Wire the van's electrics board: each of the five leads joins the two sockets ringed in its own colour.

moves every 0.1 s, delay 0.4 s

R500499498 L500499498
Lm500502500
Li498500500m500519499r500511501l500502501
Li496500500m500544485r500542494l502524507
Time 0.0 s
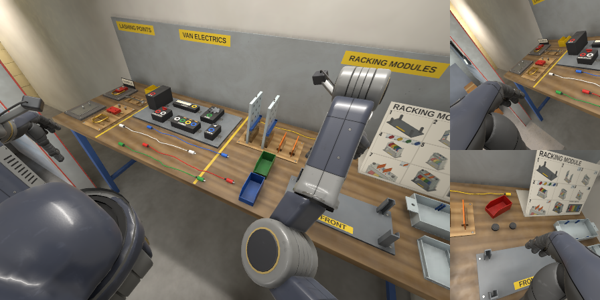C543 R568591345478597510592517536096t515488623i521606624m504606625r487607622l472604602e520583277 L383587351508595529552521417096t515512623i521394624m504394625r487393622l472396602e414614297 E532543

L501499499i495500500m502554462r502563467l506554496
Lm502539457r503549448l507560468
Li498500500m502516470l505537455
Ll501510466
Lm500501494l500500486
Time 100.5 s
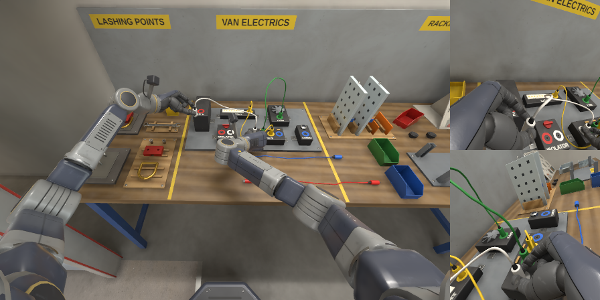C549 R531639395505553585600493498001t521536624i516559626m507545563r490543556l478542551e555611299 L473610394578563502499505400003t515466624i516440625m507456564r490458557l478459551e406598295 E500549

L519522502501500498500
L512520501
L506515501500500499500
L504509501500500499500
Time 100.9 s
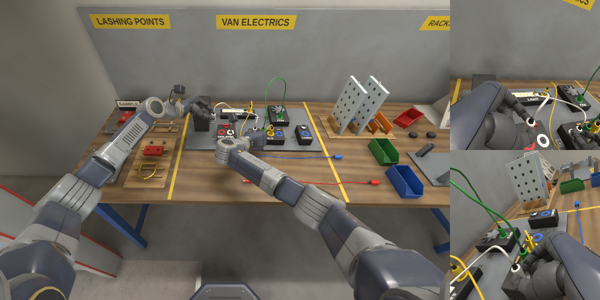C549 R530639395505553585600494498001t521536624i516559626m507545563r490543556l478542551e555611299 L490620398579561502498506400003t515466624i516440625m507456564r490458557l478459551e417601300 E500549

L502505500
hold
hold
hold
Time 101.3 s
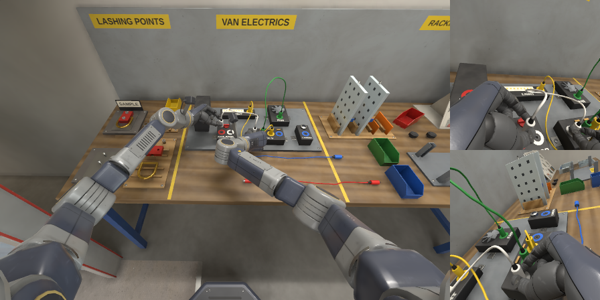C549 R530639395505553585600494498001t521536624i516559626m507545563r490543556l478542551e555611299 L495627398581559502498506400003t515466624i516440625m507456564r490458557l478459551e420604300 E500549

hold
L500500501
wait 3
L504501500
L507503500
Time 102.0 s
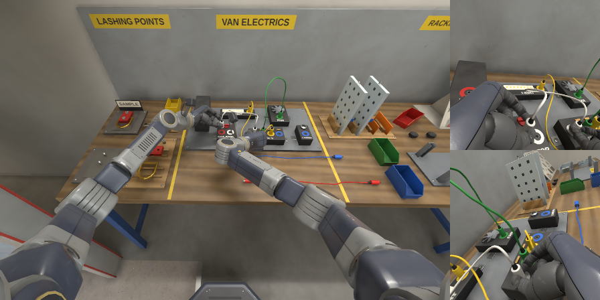C549 R530639395505553585600494498001t521536624i516559626m507545563r490543556l478542551e555611299 L495628398581559502498507400003t515466624i516440625m507456564r490458557l478459551e421604300 E500549

L512505500
L516506501501499500500
L517507501501499501500
L515508500
L510508500
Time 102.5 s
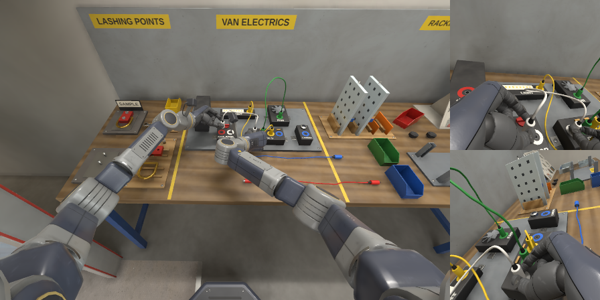C549 R530639395505553585600494498001t521536624i516559626m507545563r490543556l478542551e555611299 L496629398581559502498506400003t515466624i516440625m507456564r490458557l478459551e422604300 E500549

L506509500
L502508500
L501506500
L501505500
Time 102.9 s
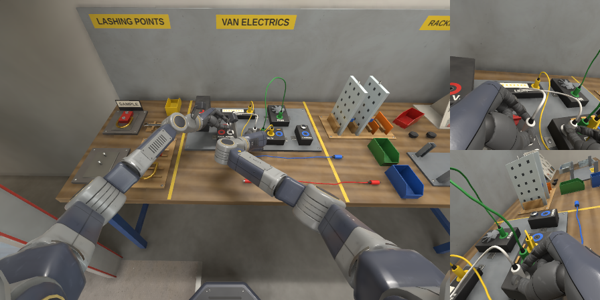C549 R530639395505553585600494498001t521536624i516559626m507545563r490543556l478542551e555611299 L503632398580560503499507400003t515466624i516440625m507456564r490458557l478459551e426605301 E500549

L501505500t500492498i502509497m500499499r500499499
Lt499490497i502511496
Lt499488497i502512496
Lt499486496i502513496
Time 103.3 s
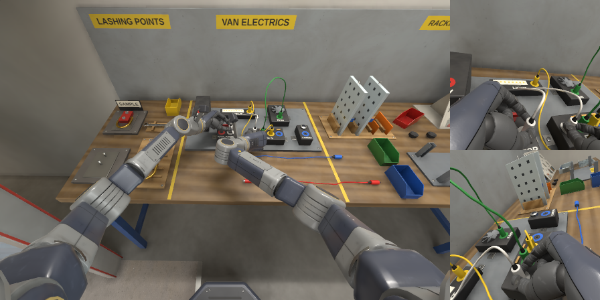C549 R530639395505553585600494498001t521536624i516559626m507545563r490543556l478542551e555611299 L504634399581559504499508400003t516466624i516440625m507456564r490458557l478459551e428606301 E500549

Lt499485495i502514495
R501510500 Lt499485494i502516494
L500504499t499483494i502517493
L500506499501500500500i503518493
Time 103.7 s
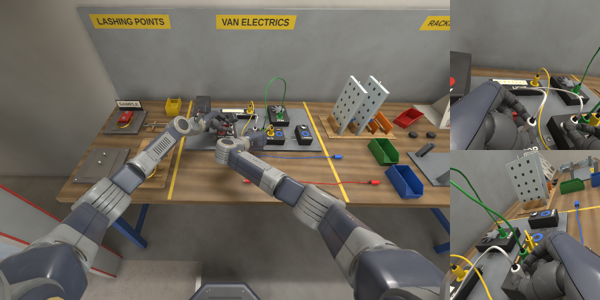C549 R530639395505553585600494498001t521536624i516559626m507545563r490543556l478542551e555611299 L504635399581559504499508400003t516466624i516441625m507455563r490457556l478459551e428606301 E500549

L500509499502500499500t499482494
L500512499502500498500i503518493
L499513499502500499500
L500512499501500500500
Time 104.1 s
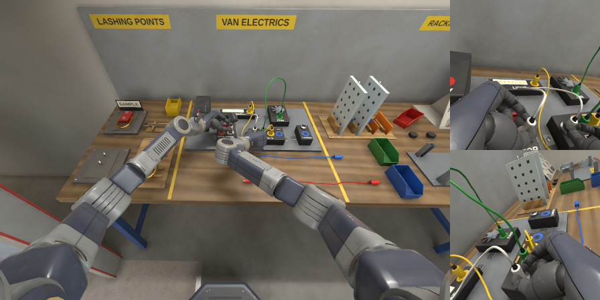C549 R530639395505553585600494498001t521536624i516559626m507545563r490543556l478542551e555611299 L504635399581559504499508400003t516466624i516441625m507455563r490457556l478459551e428606301 E500549

hold
Lt495483494
hold
hold
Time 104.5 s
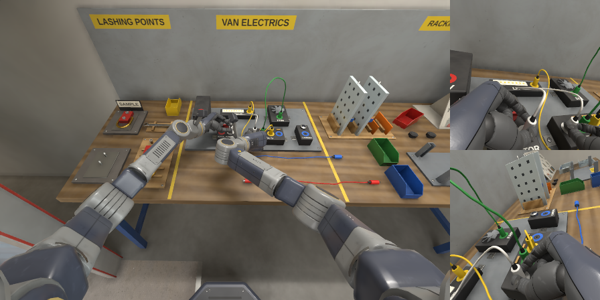C548 R530639396505553585600493498001t521536624i516559626m507545563r490543556l478542551e555611300 L504636399582556507500512401002t518465624i516441625m507455563r490457556l478459551e430609299 E500549

L501511498501501501500t495478491i504524490
L501513497503501500500t495477490i505525489
L501515497503500500500
L501515498503500501500
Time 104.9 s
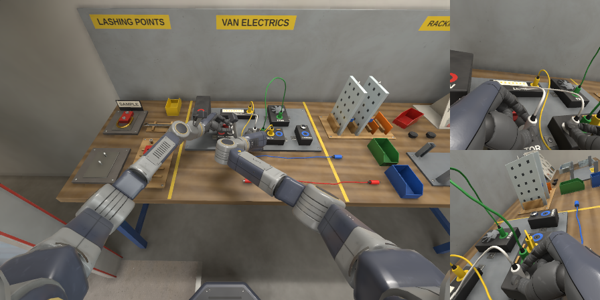C548 R530639396505553585600493498001t521536624i516559626m507545563r490543556l478542551e555611300 L504636399583556507500512401002t519465624i516441625m507455563r490457556l478459551e430610299 E500549

L502515498t499478491
hold
hold
hold
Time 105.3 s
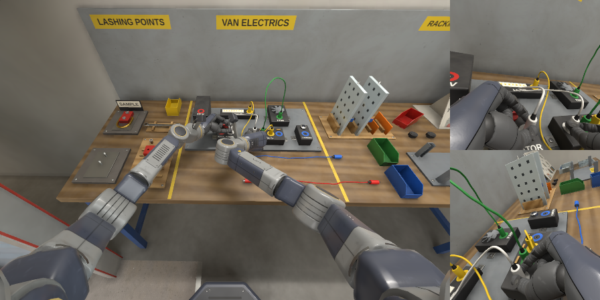C548 R530639396505553585600493498001t521536624i516559626m507545563r490543556l478542551e555611300 L504637399584554510500518402001t519464623i516441625m507455563r490457556l478459551e431612298 E500549

hold
R501503499t497523491i505475489m500500501r500500501l500499501 L502503499t498489496i502513495
R501497499t495511496i502487495m500500503r500499502l501498502 L501498500t500501500i500501500e495495503
R501497499499501500500t494498500i500501499m500497507r500498505l500499505 L501498501t500501500i500499500e496495503
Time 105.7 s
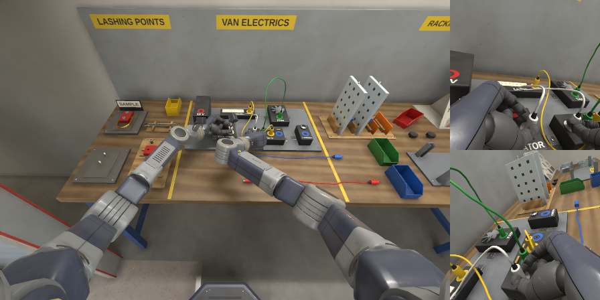C548 R531639396505553585600493498001t521536624i516559626m507545563r490543556l478542551e555611300 L504638399583554510500519402001t522464623i516441625m507455563r490457556l478459551e431613297 E500549

Rt495493500i500505499m500497507r500498508l501499505 Lt500501500i500497500
Rt495493500i499505500m500500507 L501498498t500501500i500496500
R501498498t497494500i499505500r500499505l500500502
R501497496500499500500t499498500i499504500m500500502r500500502l500500502 L498497498t500500499
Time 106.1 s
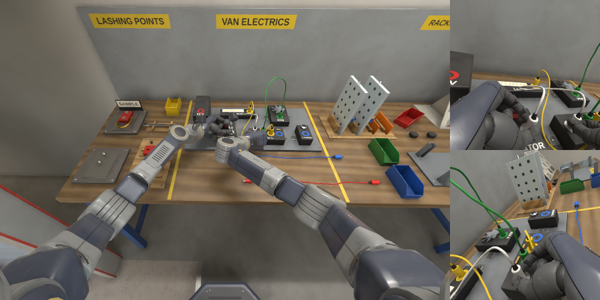C549 R530639395505554584600494498002t520535624i516560626m507545565r490542557l478540552e555611298 L503638398583555510500518402004t522467624i516440625m507455563r490457556l478459551e430612296 E500549

R500496493499499499500t501500500i500501500m499500502r500500501 L494496498500500501500
R500493488498499498500t501501500m499500502 L489492497500500502500
R499490485497498497500t501498500i500503500l500500501 L486489496500500504500t498504501i500496500m500501503r500501502l500501502
R500488483495496496500t500497500i500503500 L485487496500500506500t496505501m500502504r500502504l501503503
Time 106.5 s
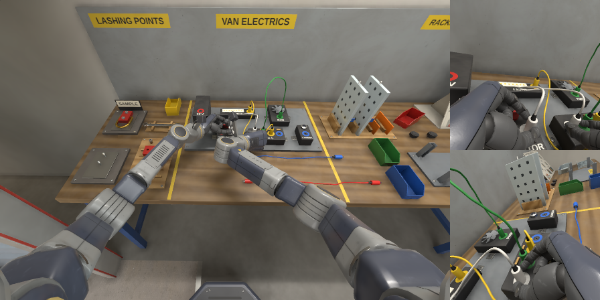C549 R530638394505554584600494498012t514528624i515565625m507544573r490540565l478540557e555611298 L504637398583555510499518402008t522469624i516437625m507455563r490457556l478459551e429611296 E500549

R501487484493494494500i500502500 L486487495499499508500t495505501i499496500m500502507r500503504l500502505
R503488487492493492500m500500499l501499501e513497500 L488488495499499511500t496503500m499501507r500501505
R504489490490492491500 L490489494499499513500t497502500m500500503r500500504l500500502
R504490492489491490500 L492489494499499514500m500500502r500500504l501500502e485479508
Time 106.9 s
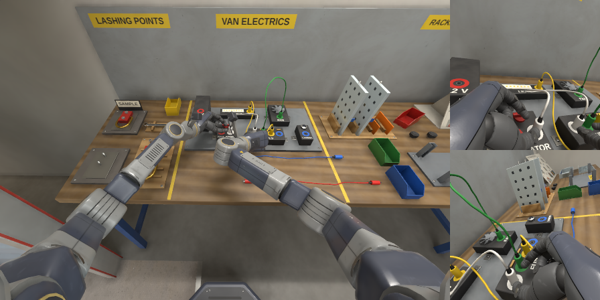C549 R530634388504558581599489502014t515526624i515568625m506544575r490541566l478540559e559613296 L498633397580560510499518402011t520471624i516434625m507456566r490458558l478460553e423609295 E500549

R503491493489491490500 L493490494499499514500m500500502r500500502e488479509
R503490493489491489500 L493490494499499514500r500500502l501500502
R504490492489491489500 L494491494499499514500m500499502
R504490493489491490500 L494491494498499514500l500500501
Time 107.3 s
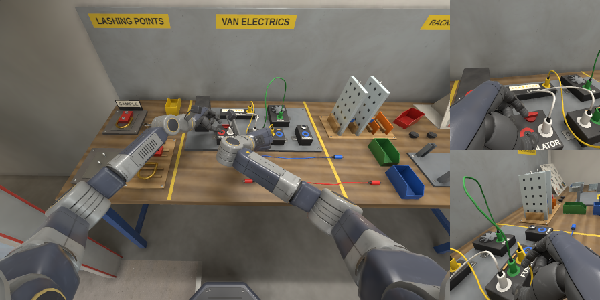C549 R531631383504567574597479514016t515525624i515568625m506544574r490540566l479539560e564612296 L493630395569572510498516401015t516474624i515431625m507457571r490460563l478461557e417605296 E500549

R504490493489491490500 L494490494498499514500l500500501
R503490493489491489500 L494490494499499514500
R503491493488491489500 L493491495499499514500
R503490493488491490500 L493491495499499515500e502480510
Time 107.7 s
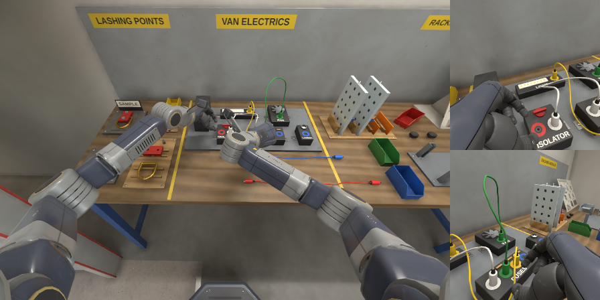C549 R533626380506579560588467534016t515525624i515568625m506544574r490540566l479539560e570609297 L488626393550586510496513401015t516474624i515431625m507457573r490460566l479461559e412595300 E500549

R503491492489491490500 L494491494499499515500e503479510
R503491493489491490500 L494491494499499514500e504481509
R503491493489491490500 L494491494499499514500e505483508
R502490493489491490500 L493492494499499514500e506483508
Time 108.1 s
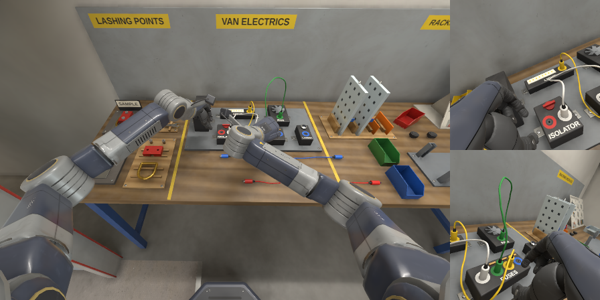C549 R534623377512588547577462552016t515525624i515568625m506544574r490540566l479539560e573605299 L484623391530595509495511401015t516474624i515431625m507457574r490460566l479461560e412587304 E500549

R501492493488491489500 L491493493499499514500
R500495493488491489500e503486508 L486495491499499514500
R498497493489491490500 L480498489499499514500
R495500493489491490500 L474501487499499514500
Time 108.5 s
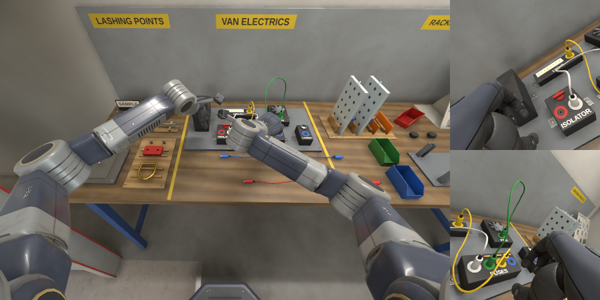C549 R536620374519591536564461566016t515525624i515568625m506544574r490540566l479539560e575602300 L481620389512599509495509401015t516474624i515431625m507457574r490460566l479461560e413581307 E500549

R493503493489491490500 L469503485499499515500
R493504493489491490500 L466504484499499515500e488491495
R492505493489491490500 L465505483498499514500e487491494
R492505493488491489500 L465506482498499514500e486495492
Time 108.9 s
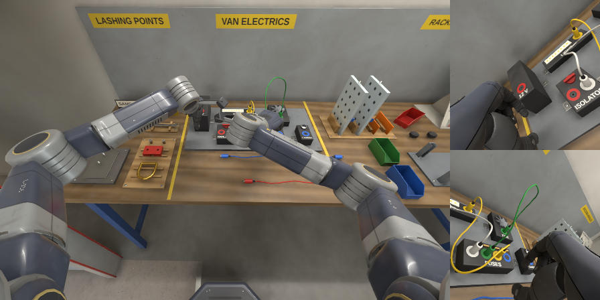C549 R536618371530593523548465580016t515525624i515568625m506544574r490540566l479539560e576596303 L473618386491599507495507400015t516474624i515431625m507457574r490460566l479461560e413575308 E500549

R492505494488491489500 L466506483499499514500e487496492
R492505494489490490500 L466506483499499514500e487493492
R492506493489491491500 L465506483499498514500
R492508492490492491500 L464508483499498513500
